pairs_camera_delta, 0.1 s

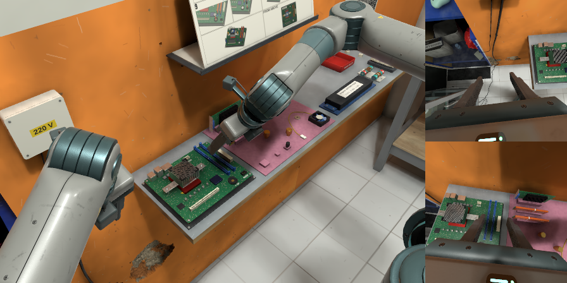R 26 4 904, -35 37 86, 73 -46 50, 62. L -217 160 618, -25 53 81, 68 -51 53, 79. Base. Camera 1533, -2 -75 -66

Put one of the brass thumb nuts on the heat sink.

R: position x=+35 y=-16 z=+22 rotation rx=-2.8 ry=+1.9 rz=-2.0 | L: position x=+0 y=+0 z=+0 | base forward=+0 left=+0 turn_left=+0.0
